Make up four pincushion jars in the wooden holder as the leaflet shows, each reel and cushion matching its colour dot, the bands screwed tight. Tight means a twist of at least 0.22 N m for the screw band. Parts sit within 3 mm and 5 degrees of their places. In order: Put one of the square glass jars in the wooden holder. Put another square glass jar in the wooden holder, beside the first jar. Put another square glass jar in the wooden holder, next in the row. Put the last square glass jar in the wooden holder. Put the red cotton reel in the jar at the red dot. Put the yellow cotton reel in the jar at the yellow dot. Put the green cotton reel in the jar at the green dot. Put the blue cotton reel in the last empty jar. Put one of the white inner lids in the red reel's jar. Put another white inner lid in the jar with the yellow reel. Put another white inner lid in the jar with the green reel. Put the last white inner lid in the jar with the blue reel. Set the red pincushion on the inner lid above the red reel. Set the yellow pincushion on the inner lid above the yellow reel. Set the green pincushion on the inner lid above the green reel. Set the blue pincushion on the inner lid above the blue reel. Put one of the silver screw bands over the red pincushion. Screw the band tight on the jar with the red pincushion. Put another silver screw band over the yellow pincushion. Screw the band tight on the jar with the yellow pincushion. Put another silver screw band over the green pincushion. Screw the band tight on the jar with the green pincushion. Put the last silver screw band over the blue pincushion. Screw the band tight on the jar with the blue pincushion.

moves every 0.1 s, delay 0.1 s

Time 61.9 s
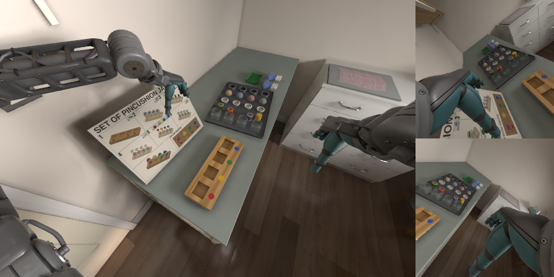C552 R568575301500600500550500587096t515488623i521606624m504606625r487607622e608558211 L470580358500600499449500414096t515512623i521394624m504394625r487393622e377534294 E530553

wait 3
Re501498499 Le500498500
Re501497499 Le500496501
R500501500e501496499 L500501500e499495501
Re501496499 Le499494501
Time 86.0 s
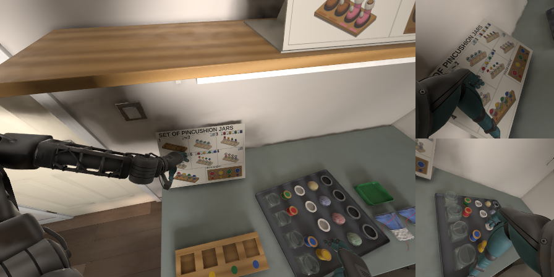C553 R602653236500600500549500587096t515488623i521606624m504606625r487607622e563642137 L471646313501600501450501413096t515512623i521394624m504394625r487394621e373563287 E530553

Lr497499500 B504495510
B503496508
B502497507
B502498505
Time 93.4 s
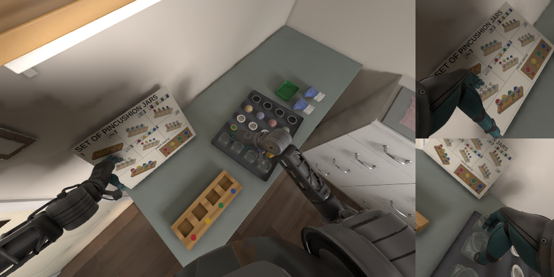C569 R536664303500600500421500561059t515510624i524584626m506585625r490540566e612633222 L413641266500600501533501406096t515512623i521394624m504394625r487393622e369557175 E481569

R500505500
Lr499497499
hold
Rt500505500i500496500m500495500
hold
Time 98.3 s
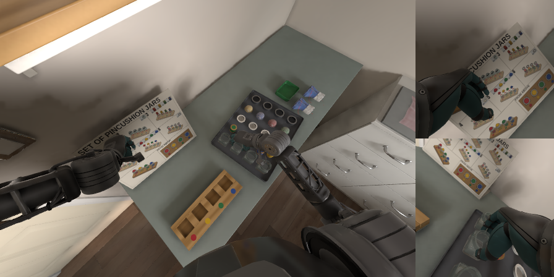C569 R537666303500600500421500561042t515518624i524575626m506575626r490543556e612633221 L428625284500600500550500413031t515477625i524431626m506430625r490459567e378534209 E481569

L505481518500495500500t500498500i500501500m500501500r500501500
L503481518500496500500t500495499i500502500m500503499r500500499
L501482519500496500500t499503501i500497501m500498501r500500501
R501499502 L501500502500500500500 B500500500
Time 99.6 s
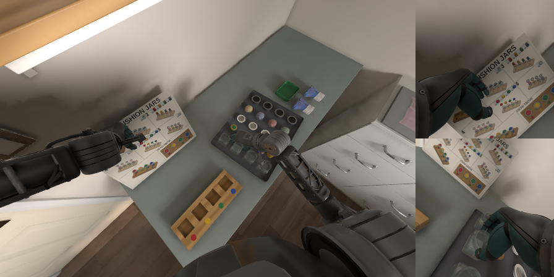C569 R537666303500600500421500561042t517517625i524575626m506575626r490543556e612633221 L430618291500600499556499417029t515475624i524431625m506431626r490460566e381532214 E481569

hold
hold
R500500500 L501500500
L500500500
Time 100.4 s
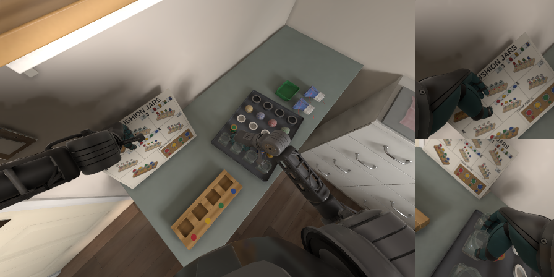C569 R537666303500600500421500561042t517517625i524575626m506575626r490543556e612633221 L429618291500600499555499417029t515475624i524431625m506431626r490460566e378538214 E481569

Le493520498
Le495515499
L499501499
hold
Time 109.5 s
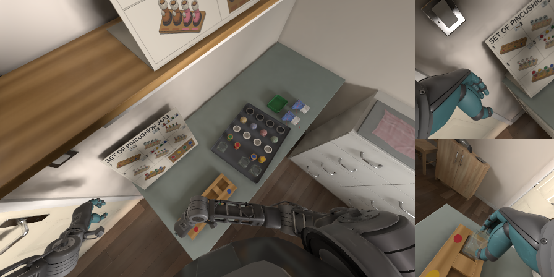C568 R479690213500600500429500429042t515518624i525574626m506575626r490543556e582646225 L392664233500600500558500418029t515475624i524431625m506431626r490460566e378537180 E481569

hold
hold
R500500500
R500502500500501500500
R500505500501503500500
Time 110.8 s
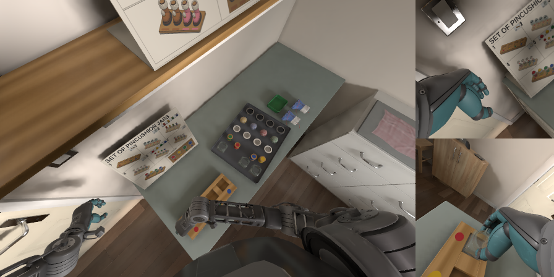C569 R479695213500600500427500432042t515518624i524574626m506575626r490543556e583646224 L392664233500600500558500418029t515475624i524431625m506431626r490460566e378537180 E481569

R500505500
R500504500
R500500500
hold
hold
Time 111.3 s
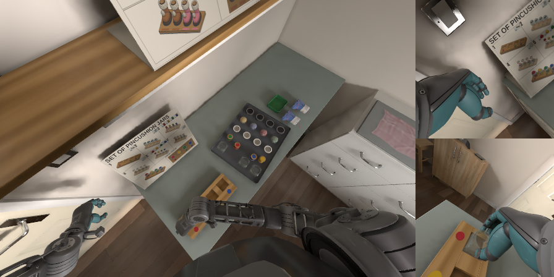C569 R478697213500600500427500432042t515517625i524574626m506575625r490543556e583646225 L392664233500600500558500418029t515475624i524431625m506431626r490460566e378537180 E481569

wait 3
R500500501t503527493i498487497m500487496
Rt501513498i499494499m500494499
Rt500499500i500501500m500501500
Rt500497500i500502500m500502500
Rt500496500i500504500m500504500
R500498500500501500500t500492500i500509500m500509500r500499503
R500487501500506500500t500494500m500507500r500498506
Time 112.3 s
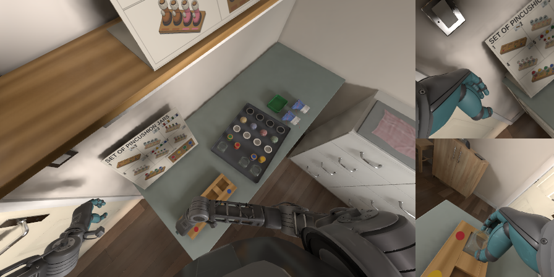C569 R479697214500600500427500432048t516514625i524577626m506578626r490543556e583646225 L392664233500600500558500418029t515475624i524431625m506431626r490460566e378537180 E481569

R499476502500511500500t499506500i499495500m500495500r500498510
R497468506500515500500t500504500i499498500m500498500
R495464511500518500500t500513499i499495500m500495499r500500502
R493463515500518500500t500505500i500495500m500494500r500500501
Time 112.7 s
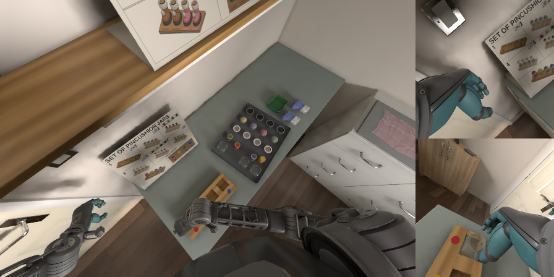C569 R478688215500600500418500443050t515514625i524579626m506580626r490540565e585645221 L392664233500600500558500418029t515475624i524431625m506431626r490460566e378537180 E481569

R492465519500518500500t500504500m500495500
R490468523500519500500t500503500i500494500m500495500e488500486
R489471526500519500500i500497499e486501497
R489473527500518500500t501514497i499492498m500493498r500500498e485503509
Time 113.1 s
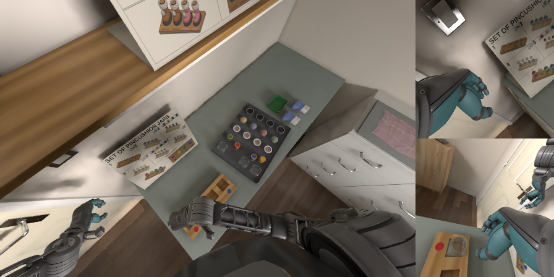C568 R475672223500600500405500469039t515520624i524574626m506574625r490540566e582645215 L392664233500600500558500418029t515475624i524431625m506431626r490460566e378537180 E481569

R488474531501518500500t500504499i500497499m500498499r500500499e484503517
R487477531501519500500t500510498i500494499m500495499r500500498e483503524
R486479532500519500500t499494501i501503501m500501501r500500501e482502528
R486480533500518500500e481501525
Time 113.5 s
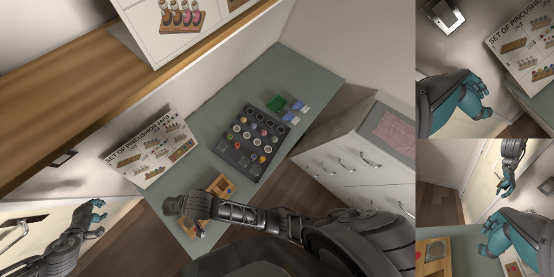C569 R470661236500600500400500496024t516529623i523568624m506569624r490541565e575646222 L392664233500600500558500418029t515475624i524431625m506431626r490460566e378537180 E481569

R486481533500518500500e479499524
R485483534500519500500t500497501e479498523
R485485535501519500500e479497525
R485486535501518500500e478495525
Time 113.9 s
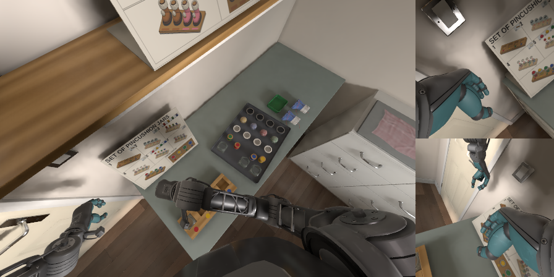C569 R464653251500600499403500524032t515523624i524571625m506570625r490541566e566646233 L392664233500600500558500418029t515475624i524431625m506431626r490460566e378537180 E481569

R485486535500518500500e478493527
R484487535500518500500e478491526
R483489536500519500500e479489529
R484490535501519500500e481486533
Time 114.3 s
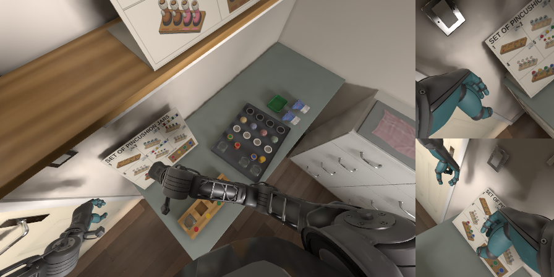C569 R457647266500600500413501550033t515523624i524571625m506570625r490541566e557643244 L392664233500600500558500418029t515475624i524431625m506431626r490460566e378537180 E481569

R484490534501517500500e482484534
R487493528500514501500e486485529
R490495521500511501500e490488522
R495498511500506500500e495493512
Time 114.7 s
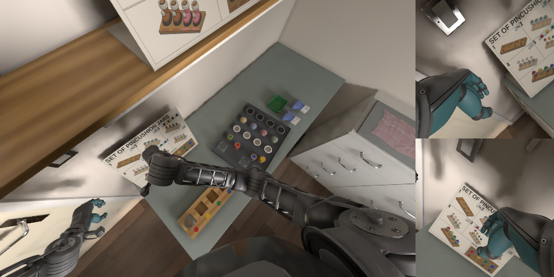C568 R450644280500600500429500570033t515523624i524571625m506570625r490541566e549637258 L392664233500600500558500418029t515475624i524431625m506431626r490460566e378537180 E481569

hold
hold
hold
R495499507e498494510
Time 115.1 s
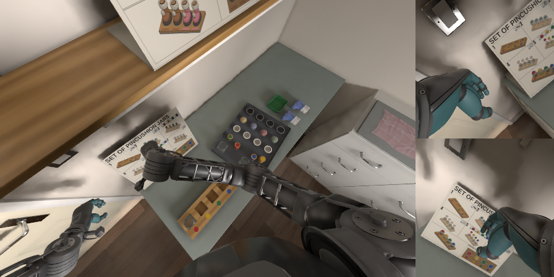C569 R449643283500600499433500574033t515523624i524571625m506570625r490541566e547635261 L392664233500600500558500418029t515475624i524431625m506431626r490460566e378537180 E481569

R489499514e496487521
R484499521e493481528
R482499523e492477530
R480499525e491474530
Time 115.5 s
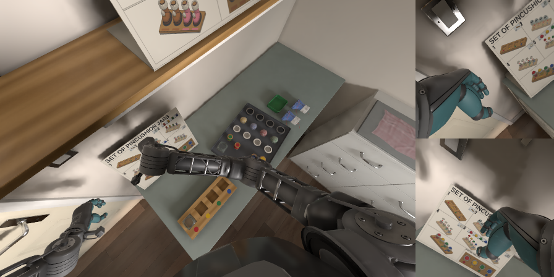C568 R445643288500600500433500574033t515523624i524571625m506570625r490541566e546630269 L392664233500600500558500418029t515475624i524431625m506431626r490460566e378537180 E481569

R480499526e490472528
R480500526e490471525
R479500526e489470522
R479500526e487470519
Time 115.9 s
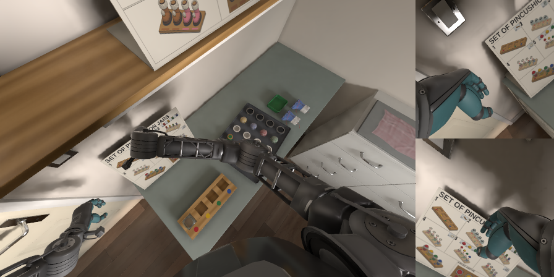C568 R436643299501600500433501574033t515523624i524571625m506570625r490541566e541618281 L392664233500600500558500418029t515475624i524431625m506431626r490460566e378537180 E481569

R480501524e487471515
R482502522e487474511
R485503519500501501500e488479507
R489503514e491485504
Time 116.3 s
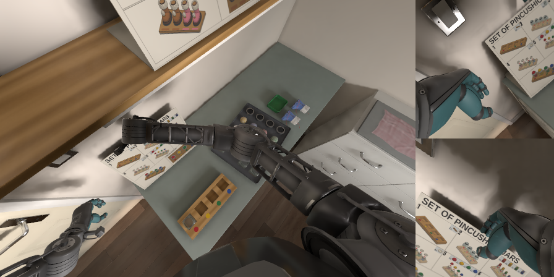C568 R427644310501600500433501574033t515523624i524571625m506570625r490541566e535605288 L392664233500600500558500418029t515475624i524431625m506431626r490460566e378537180 E481569

R493502508e494490502
R497501504
R499501501
hold
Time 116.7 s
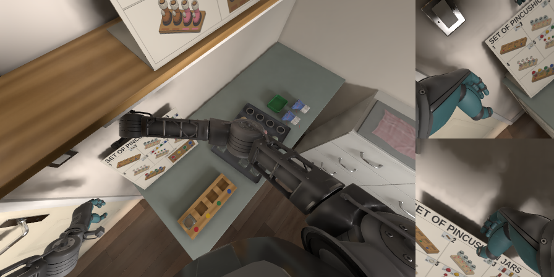C568 R424644314500600499433500574033t515523624i524571625m506570625r490541566e532600289 L392664233500600500558500418029t515475624i524431625m506431626r490460566e378537180 E481569

hold
hold
R500501500
R500503500
R500505500e500498501
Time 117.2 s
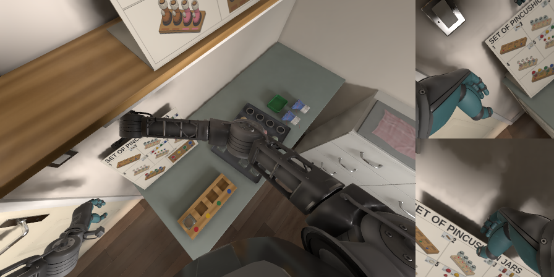C569 R424645314500600500433500574033t515523624i524571625m506570625r490541566e532600289 L392664233500600500558500418029t515475624i524431625m506431626r490460566e378537180 E481569

R500506500e500496502
R500506500e500497502
R500506499e500499501
R500505500e500499501
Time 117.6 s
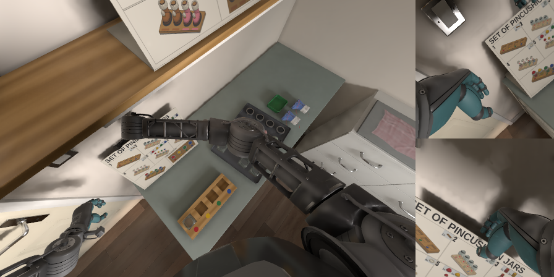C568 R424648314500600500433500574033t515523624i524571625m506570625r490541566e532600289 L392664233500600500558500418029t515475624i524431625m506431626r490460566e378537180 E481569

R500505500e500499501
R500506500e500499500
R500506500e500499500
R500506500e500499501
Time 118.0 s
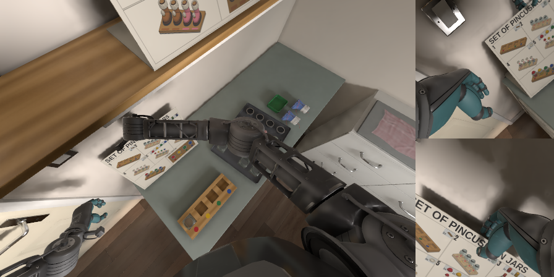C569 R424650314500600500433500574033t515523624i524571625m506570625r490541566e532599290 L392664233500600500558500418029t515475624i524431625m506431626r490460566e378537180 E481569

R500506500e500499501
R500505500e500497501
R500505500e500496501
hold
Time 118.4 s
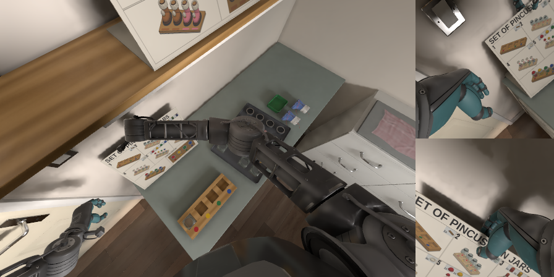C569 R424653314500600500433500574033t515523624i524571625m506570625r490541566e532598290 L392664233500600500558500418029t515475624i524431625m506431626r490460566e378537180 E481569

hold
hold
Rt500506500i500495500m500496500
Re500496502
Rt500505500i500495500m500496500
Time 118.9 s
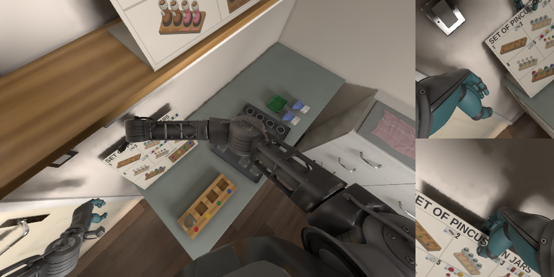C569 R424653314500600500433500574028t515526625i524568625m506568625r490541566e532598290 L392664233500600500558500418029t515475624i524431625m506431626r490460566e377537180 E481569

Rt500505500i500495500m500496500
Rt500504500i500495500m500496500
Rt500504500i500495500m500496500
Rt500505500i500495500m500496500
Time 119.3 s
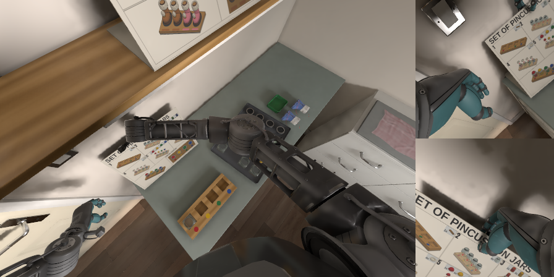C569 R424653314500600500433500574016t515532625i524562625m506563625r490541566e532597291 L392664233500600500558500418029t515475624i524431625m506431626r490460566e378537180 E481569

Rt500505500i500495500m500496500
Rt500505500i500495500m501495500
Rt500500499i500495500m501495500
Ri500494500m500495500
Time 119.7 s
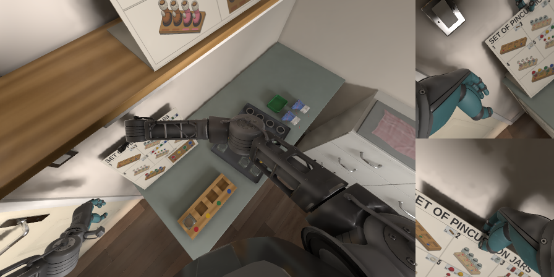C569 R424653314500600500433500574006t515536625i524556626m506558625r490541566e532597291 L392664233500600500558500418029t515475624i524431625m506431626r490460566e377537180 E481569

Rt500499500m500495500
Ri499499499m500495500
Rt501506498i498496498m500499499
R500501500t501513495i498494497m499497497r500500497
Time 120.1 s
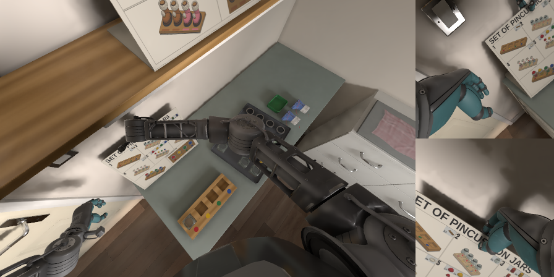C568 R424653314500600500433500574004t515534625i524553626m507552626r490541566e532597291 L392664233500600500558500418029t515475624i524431625m506431626r490460566e378537180 E481569

Rt502517494i498492497m499494496
Rr500500497
Rr500500497e500495503
R500499500501500500500t501514495
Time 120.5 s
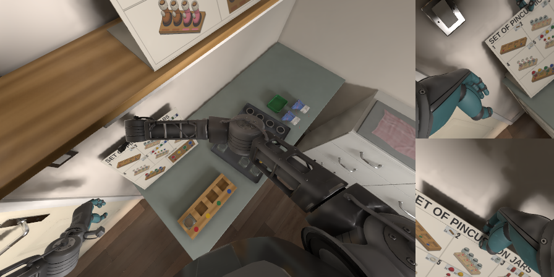C569 R424653314500600499433501574000t515537623i523552625m506552624r490541562e532597290 L392664233500600500558500418029t515475624i524431625m506431626r490460566e377537180 E481569

Rr500500497
Rr500501497
hold
Rr500501498
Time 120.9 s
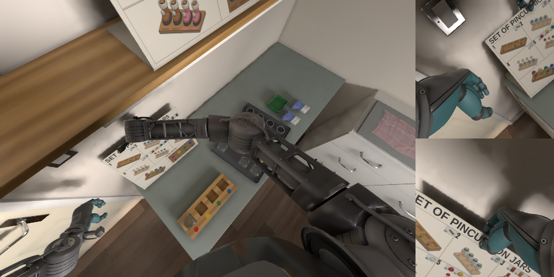C569 R424653314500600500433500574000t515537623i523552625m506552625r490541559e532595291 L392664233500600500558500418029t515475624i524431625m506431626r490460566e378537180 E481569

hold
Rr500501498
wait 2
R502498498
R504496496499500499500
R507494493498500498500
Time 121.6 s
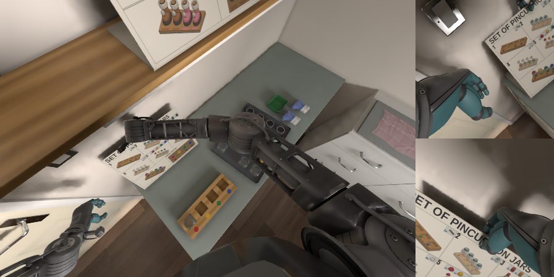C569 R424653314500600500433500574000t515537623i523552625m506552625r490543556e532595291 L392664233500600500558500418029t515475624i524431625m506431626r490460566e378537180 E481569

R509492491498500498500
R511491488497500498500
R512490486497500497500e509494507
R513490485497499497500e508490509
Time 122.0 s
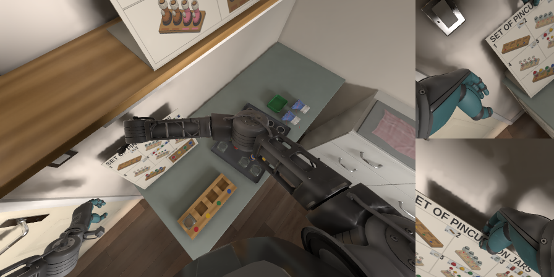C569 R428650309503600496433505574000t515538623i523552625m506552624r490543556e535595293 L392664233500600500558500418029t515475624i524431625m506431626r490460566e378537180 E481569

R514491486496499497500e508491508
R514492486496500496500
R514492485497500496500
R513491485497500497500
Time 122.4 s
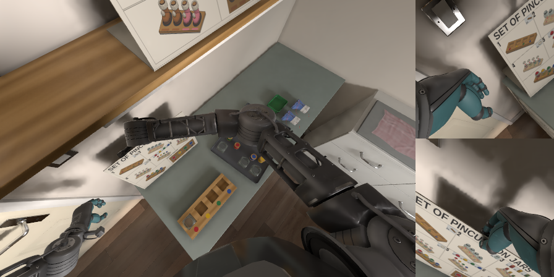C569 R434646303508599492433512573000t515538623i523551625m506552624r490543556e539592296 L392664233500600500558500418029t515475624i524431625m506431626r490460566e378537180 E481569

R513490486497500497500
R512489486
R512491485499501499500t500514495m499493496r500501500
R512495484
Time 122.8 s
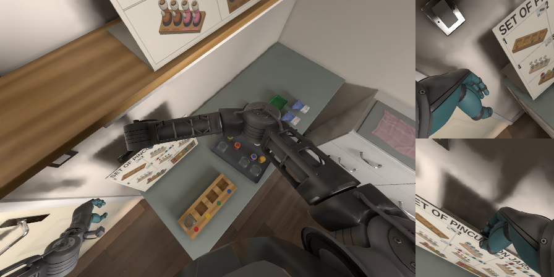C569 R440642296511599488434517573000t515538623i523551625m506552624r490543556e542592298 L392664233500600500558500418029t515475624i524431625m506431626r490460566e378537180 E481569

R513498484499501500500
R514499483e509501503
R515499482500501499500e508500503
R514499483500501499500e507502502
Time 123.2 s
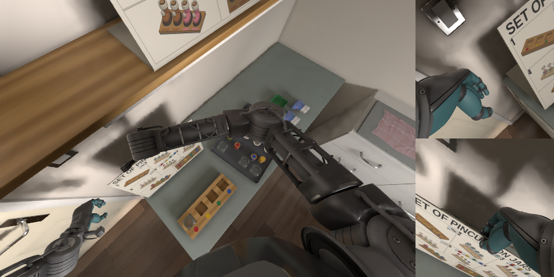C569 R446641289511599487435517574000t514538623i523551625m505552624r490544556e546593299 L392664233500600500558500418029t515475624i524431625m506431626r490460566e378537180 E481569

R513500483500501500500e507503501
R513500485500501500500
R511499487
R508499489499501499500
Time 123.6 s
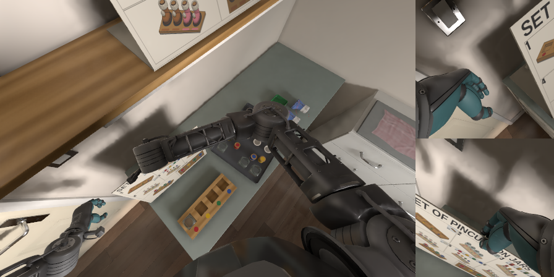C569 R452641282511599487436517575000t514538623i523551625m505552624r490544556e550594300 L392664233500600500558500418029t515475624i524431625m506431626r490460566e378537180 E481569

R507499492
R504500494
R503500497
R501499499
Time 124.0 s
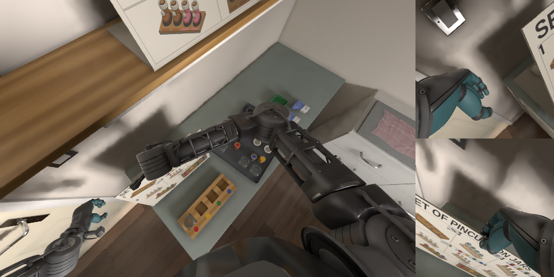C569 R455641278511598487437518576000t514538623i523551625m505552624r490544556e551595300 L392664233500600500558500418029t515475624i524431625m506431626r490460566e378537180 E481569

hold
hold
hold
hold
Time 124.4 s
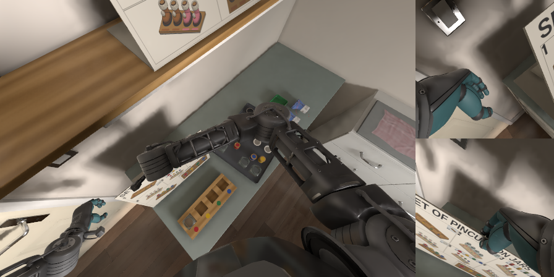C569 R455641277511598487437518575000t514538623i523551625m505552624r490544556e551595300 L392664233500600500558500418029t515475624i524431625m506431626r490460566e378537180 E481569

R497500502500501500500i499494498m500494497
R494501504500502500500
R494503506500502500500
R495504507501502500500
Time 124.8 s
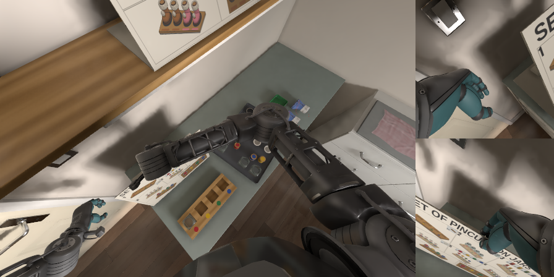C569 R454642278511598486438518576000t514538623i524551625m506552624r490544556e550595299 L392664233500600500558500418029t515475624i524431625m506431626r490460566e377537180 E481569

R497505505501502500500
R497504503
R497503504
R496503505499500500500
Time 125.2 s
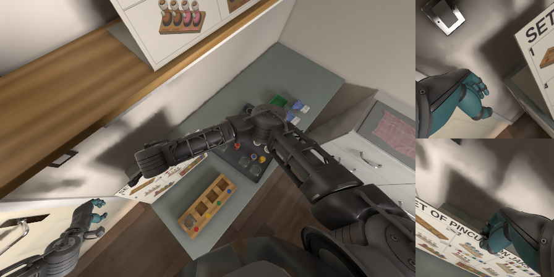C569 R453644280511599487440517578000t514538623i524551625m506552624r490544556e549596299 L392664233500600500558500418029t515475624i524431625m506431626r490460566e378537180 E481569

R493503508498500499500
R490504511498500498500
R489504514498500498500
R488505514497500498500
